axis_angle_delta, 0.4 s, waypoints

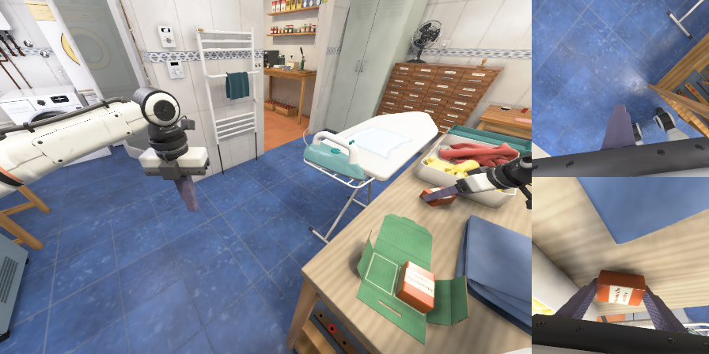R 450 -759 863, 50 -3 -86, 6 100 0, 88. L 528 83 962, 0 0 -100, -24 -97 0, 0. Base. Camera 154 -22 1314, 77 -21 -61, -26 -97 0

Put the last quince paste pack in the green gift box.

right position: 0.1 1.0 5.0; rotation: 0.04 0.17 0.98 1.1; gripper: 8.3
left position: 0.0 0.0 0.0; gripper: 0.0
